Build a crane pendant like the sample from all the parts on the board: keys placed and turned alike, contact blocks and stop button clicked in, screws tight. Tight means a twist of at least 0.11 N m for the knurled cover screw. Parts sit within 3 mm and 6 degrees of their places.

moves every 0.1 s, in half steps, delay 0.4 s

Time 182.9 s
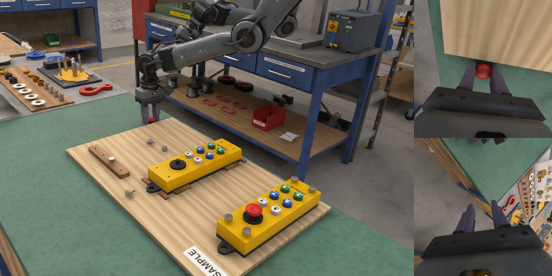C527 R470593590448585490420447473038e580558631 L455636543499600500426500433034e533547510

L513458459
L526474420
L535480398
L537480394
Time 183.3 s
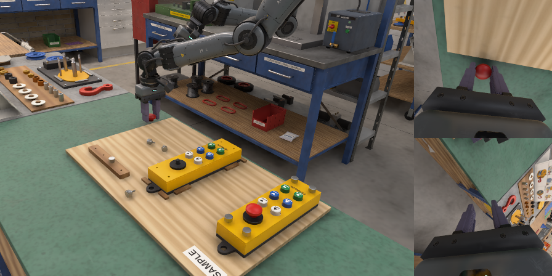C527 R470593590448585490420447473038e580558631 L455631543499600500426500433034e534548510

L535480393
L535480393
L536480391
L535480393
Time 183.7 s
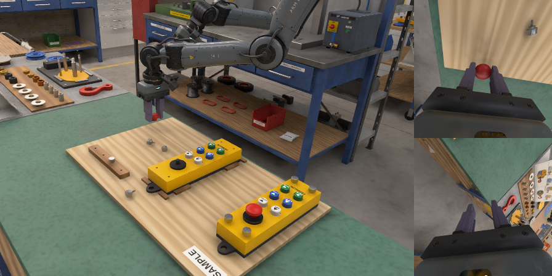C527 R470594589448585490419447473038e580558630 L461625525499600500426500433034e545555500

L535480393
L536478396
L536478396
L534480395
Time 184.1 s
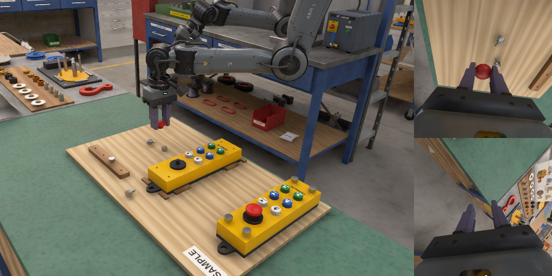C527 R470594589448585490420447473038e580558630 L469620501499600500426500433034e558559491

L534480395
L536480396
L535482402
L528490417
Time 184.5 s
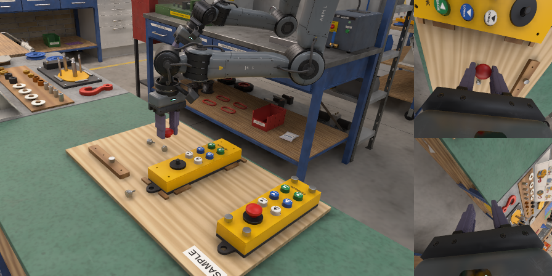C527 R470594589448585490420447473038e580558630 L477615478499600501426500433034e567561488

L515510451
L506526482
L501522498
L500510500
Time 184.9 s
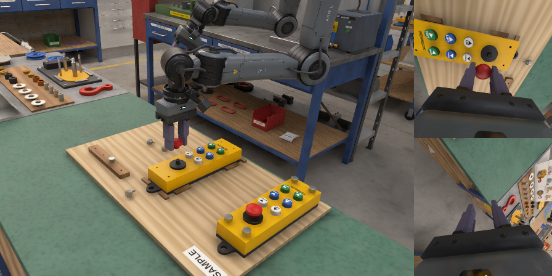C527 R470594589448585490420447473038e580558630 L485611455499600501426500433034e570561488

hold
hold
hold
hold
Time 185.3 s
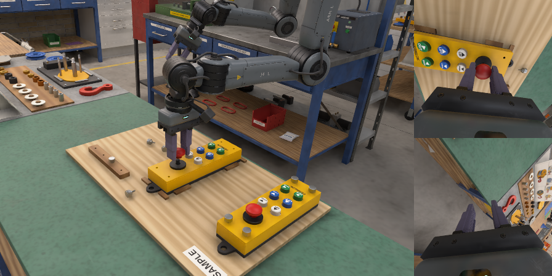C527 R470593590448585490420447473038e580558631 L487615451500600500426500433034e570561487

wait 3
L500502500498500499500
hold
L500504500
L500506500
L500508500
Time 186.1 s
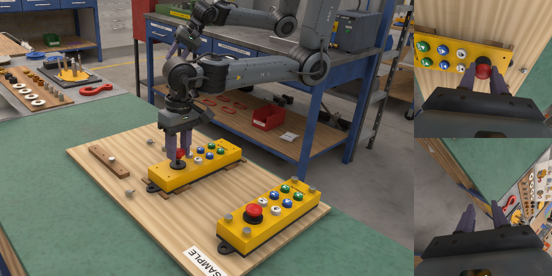C527 R470593589448585490420447473038e580558631 L486615451500600500426500433034e570561487

L500510500
L500512500
L500512500
hold
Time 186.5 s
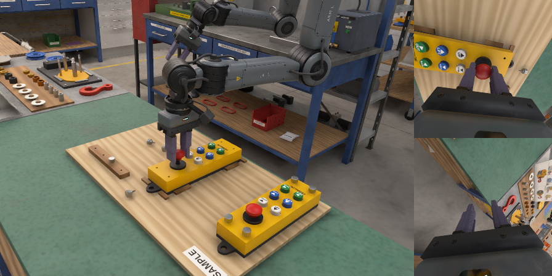C527 R470593589448585490420447473038e580558631 L486616451500600499426499433034e570561486

hold
L500500500
hold
L500502500
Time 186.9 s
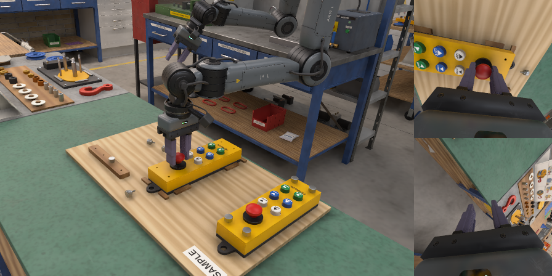C527 R470594589448585490420447473038e580558631 L486618451500600499426500433034e570561486

L500506500
L500512500
L500516500
L502520501
L502520501501500498500
hold
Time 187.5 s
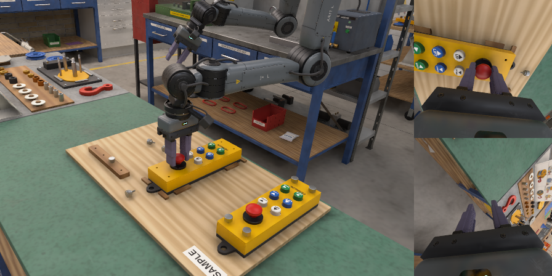C527 R470593589448585490420447473038e580558631 L486619451500600499426499433034e570561486

hold
hold
L502510501
L502502501
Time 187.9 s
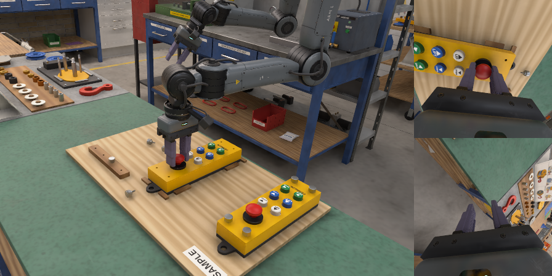C527 R470594589448585490420447473038e580558631 L486619451500600500426500433034e570561486

L502498501
L502496501
hold
hold
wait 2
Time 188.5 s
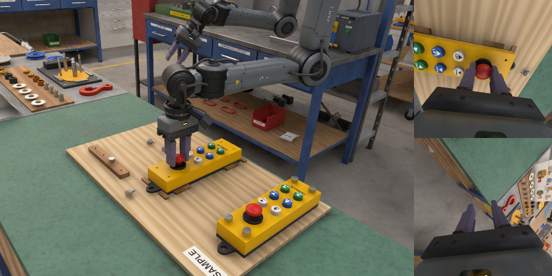C527 R470594589448585490420447473038e580558630 L486619451500600499426500433034e570561486

hold
hold
hold
L499498497
L499500497500500500514
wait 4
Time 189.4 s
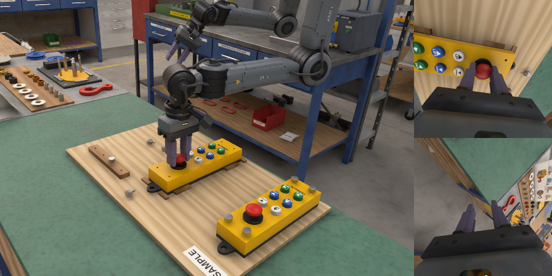C527 R470593590448585490420447473038e580558630 L486619451500600500426500433034e570561486

hold
L502496501501500498486
L501476503
L494456503
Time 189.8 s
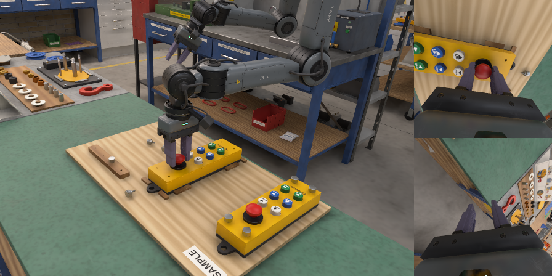C527 R470593589448585490420447473038e580558631 L486619451500600499426499433044e570561486

L467450508
L438458514
L413476521
L401492525
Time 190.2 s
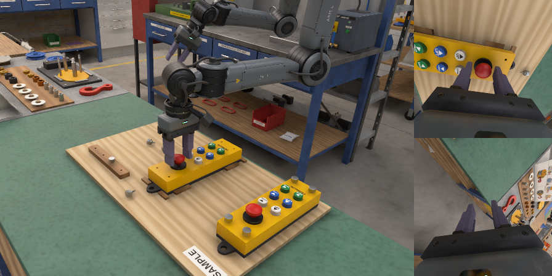C527 R470594589448585490420447473038e580558631 L486617451500600500426500433048e570561486

L398498528
L398500528
L403508526501502503500
L411518524
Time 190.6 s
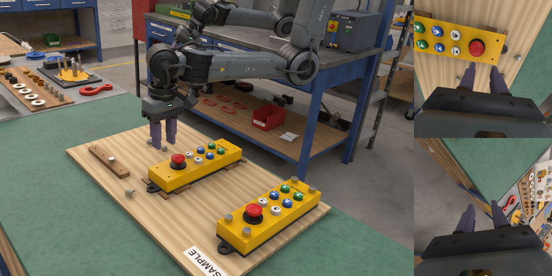C527 R470593589448585490420447473038e580558631 L474608454501600500426500433034e559559484

L432546518
L453566512
L477562507
L491546504e480488507
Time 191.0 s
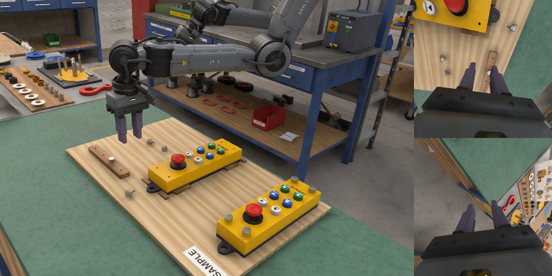C527 R470593589447585490420447473038e580558631 L451609460501600500426500433034e540553480

L499524502
hold
hold
hold
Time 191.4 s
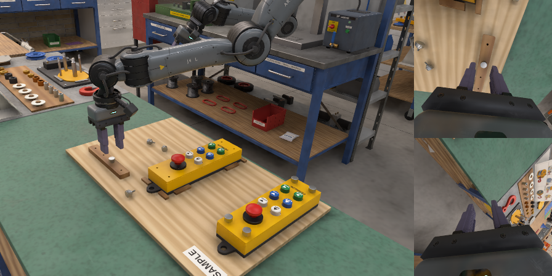C527 R470593590447585491420447473038e580558631 L440620463500600500426500433034e527546479

hold
L500502500
hold
hold
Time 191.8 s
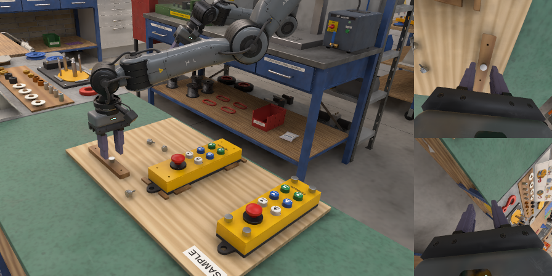C527 R470594589448585490420447473038e580558631 L440623463500600500425500433034e526546480

hold
L498512499
L498524499
L498524499
L500520500500500500466
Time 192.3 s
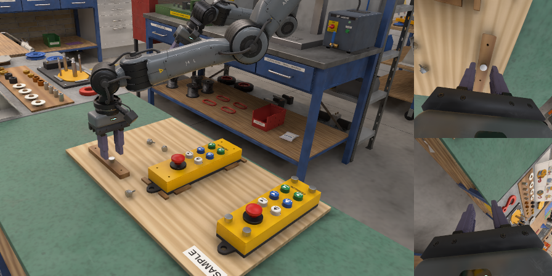C527 R470594589448585490420447473038e580558631 L440624463500600500425500433034e526546480

L500512500
hold
hold
hold
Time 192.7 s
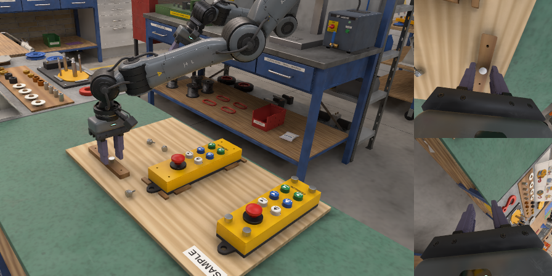C527 R470593589448585490420447473038e580558631 L440628463500600500425500433034e524544479

hold
hold
hold
L500494500
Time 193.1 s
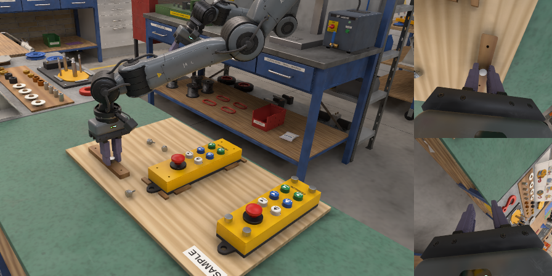C527 R470593589448585490420447473038e580558631 L440629463500600500425500433017e524544479

L500472500
L500454500498494499500
L506464494495468504500
L512484491492442509500
L518496490491426511500
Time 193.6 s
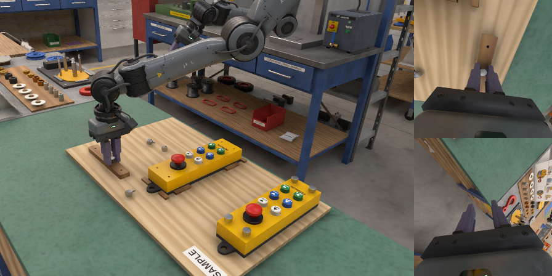C527 R470593589448585490420447473038e580558631 L440629463500600500425500433016e524544479

L516496489491420515500
L517492487492420518500
L519494488495422520500
L516494489497422521500
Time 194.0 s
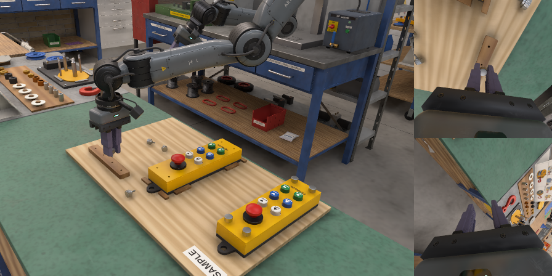C527 R470593589448585490420447473038e580558630 L441621462497600496443495418016e530548481

L517494487497422524500
L517492487499422525500e516508532
L519494488501422526500
L516492489502424529500
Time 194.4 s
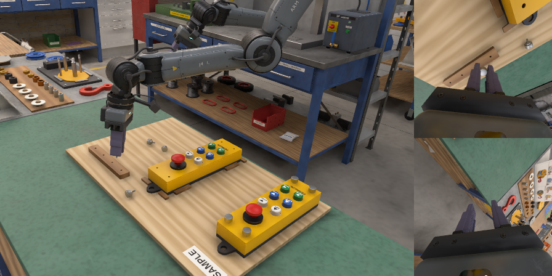C527 R470594589448585490419447473038e580558630 L445620459487598485511487401016e539553485

L514492488502426532500
L517494487506426534500
L519494488508426533500
L519494491512428530500e511496541
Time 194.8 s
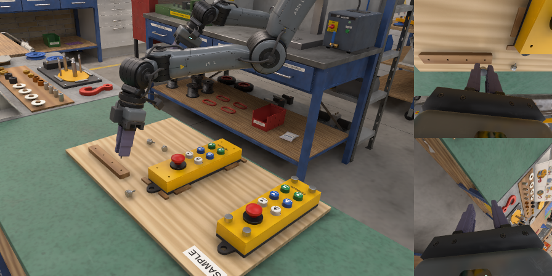C527 R470594589448585490420447473038e580558630 L449618456480595477561494421016e541554491

L519492491519428527500e509498519
L521494489526426522500e501498503
L519496491530426516500e483492506
L520494493532426512500e476492502
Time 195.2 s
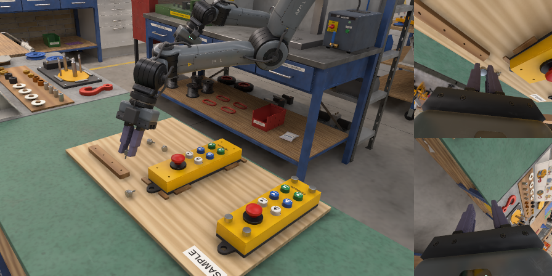C527 R470594590448585490419447473038e580558630 L453617454473591468593516468016e545554502

L521494496531426511500e476490502
L523496493529424510500e469484505
L521496496528424507500e461480507
L521496496526422504500e456478504
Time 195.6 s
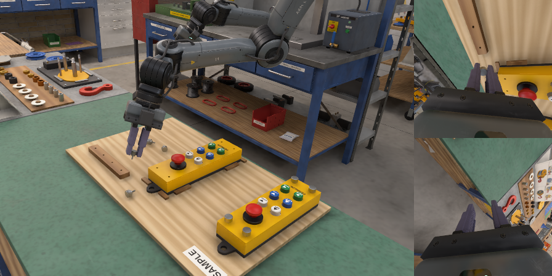C527 R470594589448585490420447473038e580558631 L458615451477593471588533535016e543553505

L522494494524422503500e457478498
L523494493522422502500e454474499
L525494494522422499500e451470497
L522494494519420495500e448468493
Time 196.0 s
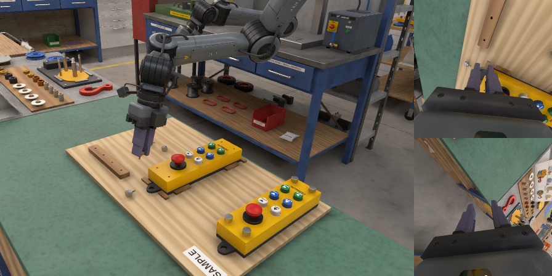C527 R470594589448585490420447473038e580558631 L462614450483596479555527579016e538550507

L521494492517420494500e436450502
L521496492516426493500e430438508
L518500497511436493500e441444502
L512516500506460494500e463466499
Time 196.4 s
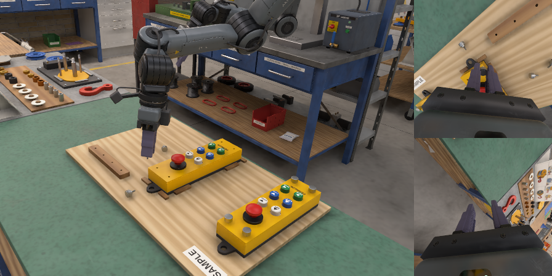C527 R470593589448585490420447473038e580558631 L468613449491599490498510599016e528545507

L504530500502486497500e483484497
L503524499e495494497
L501510498
hold
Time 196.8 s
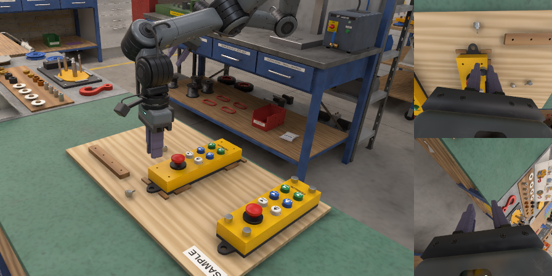C527 R470593589447585490420447473038e580558631 L472613448499600499444500583016e514533507

hold
hold
hold
hold
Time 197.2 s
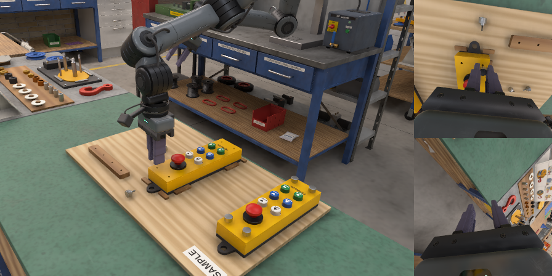C527 R470593589448585490420447473038e580558631 L473617448501600500439500579016e512531507

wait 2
L498500499502498501500
L499502497501498503500
L499506497
L502508501
L500508500
L500508500
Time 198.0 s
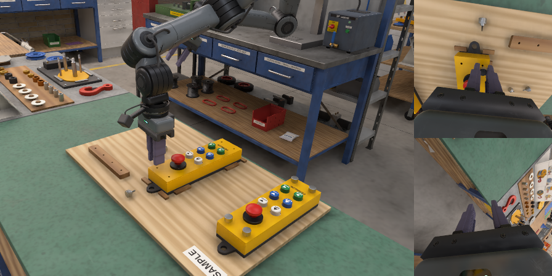C527 R470593589448585490420447473038e580558631 L473617448500600500439500579016e512531506

L500506500
L500506500
hold
hold
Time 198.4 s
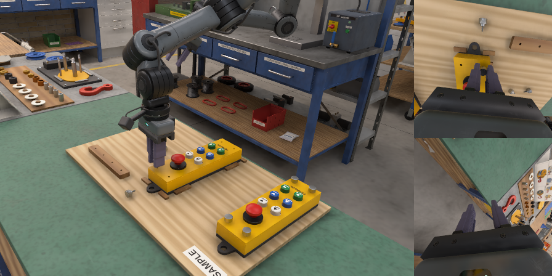C527 R470593589448585490420447473038e580558631 L473619447499600500439500579016e512532506

hold
L499506502
L499510502500508500500
L500506500500550500500
L498502499500594500500
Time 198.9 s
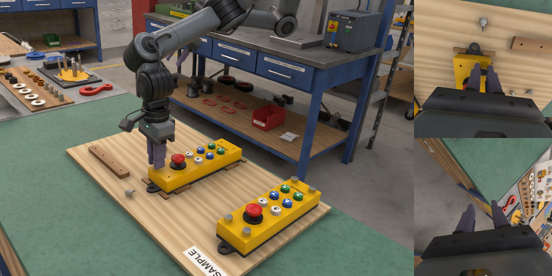C527 R470593589448585490420447473038e580558631 L473620447499600500439500579016e513532506

L498502499499614502500
L498502499499618502500
L500502500499618502500
L500502500499616502500
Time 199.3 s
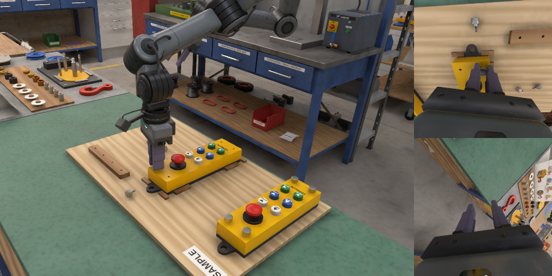C527 R470594590448585490420447473038e580558631 L473621448500600500462500592016e514533506

L500502500500616500500
L500502500498618499500e531530479
L501502498497618501500
L501502498499618502500
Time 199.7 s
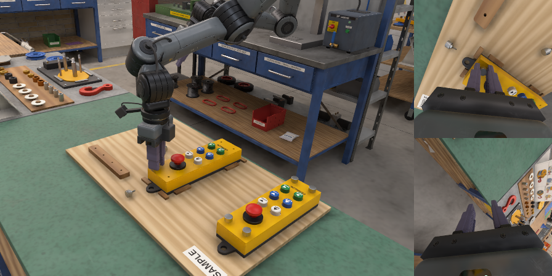C527 R470594589448585490420447473038e580558631 L473621448499600500548500588016e519539504

L501502498500618500500
L501502498500616500500
L501502498499616502500e546530465
L500502496497618501500e574540446
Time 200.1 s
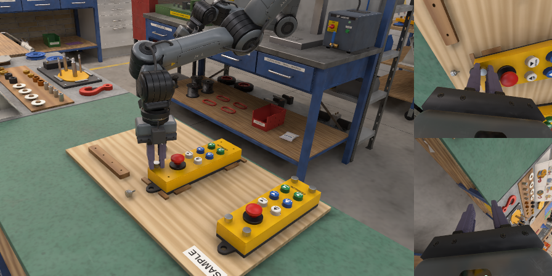C527 R470593590448585490420447473038e580558630 L473621448500600500598500518016e525545499

L501502498499618502500e584540445
L501502498500618500500
L501502498498618499500
L501502498499618502500
